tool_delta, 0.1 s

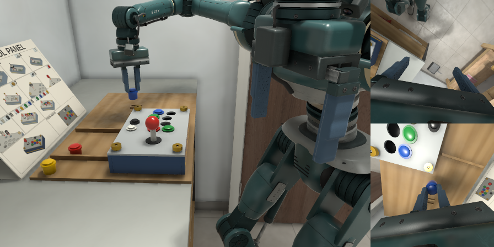R -172 273 867, 0 100 0, -90 0 -43, 24. L 119 146 303, 0 100 0, 32 0 -95, 110. Base. Camera 401, -1 42 91, 100 1 0

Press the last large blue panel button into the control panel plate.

R551488496500501487476 L500500500
